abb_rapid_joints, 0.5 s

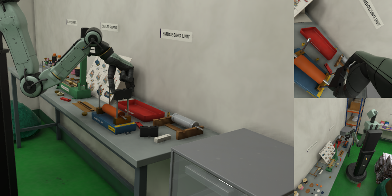R joints -20 9 127 13 -99 -37, 519 212 195, 20 -13 -97, 52 86 -1, 48, tips 20 11 149, 19 103 150, 8 54 76, -13 51 68. Torso joints 688. Base. Camera 1187 -993 534, -40 88 -26, 91 42 3
MoveAbsJ [-20.2,9.1,126.5,13.1,-98.5,-37.1], vmax, fine, tool0;
g_MoveTo 48.1;
Set_thumb [19.5,11.1,148.8];
Set_index [19.4,102.9,149.9];
Set_middle [8.2,53.7,75.8];
Set_ring [-13.5,50.9,67.7];
Set_torso [687.5];
Set_base [0.0,0.0,0.0];

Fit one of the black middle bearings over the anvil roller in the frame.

MoveAbsJ [-12.9,13.8,118.8,28.1,-104.4,-31.3], vmax, fine, tool0;
g_MoveTo 32.7;
Set_thumb [22.6,53.6,139.9];
Set_index [24.0,60.7,142.0];
Set_middle [8.2,53.8,75.8];
Set_ring [-13.4,50.6,68.3];
